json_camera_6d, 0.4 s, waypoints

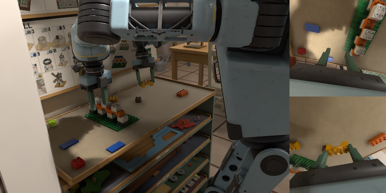R 9 -76 1258, 16 98 10, 94 -18 27, 63. L -172 29 911, 5 92 39, 65 -32 68, 47. Base. Camera 1305, -5 -92 -38
{"right": {"position": [0.009, -0.076, 1.258], "rotation": [-0.285, -0.048, 0.957, 0.945, -0.182, 0.272], "gripper": 0.063}, "left": {"position": [-0.172, 0.029, 0.911], "rotation": [-0.755, -0.220, 0.618, 0.655, -0.320, 0.685], "gripper": 0.047}, "base": [0.000, 0.000, 0.000]}

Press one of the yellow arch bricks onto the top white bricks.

{"right": {"position": [-0.047, -0.055, 1.161], "rotation": [0.117, -0.111, 0.987, 0.993, -0.006, -0.118], "gripper": 0.053}, "left": {"position": [-0.238, 0.073, 0.829], "rotation": [-0.754, -0.221, 0.619, 0.655, -0.321, 0.684], "gripper": 0.047}, "base": [0.000, 0.000, 0.000]}
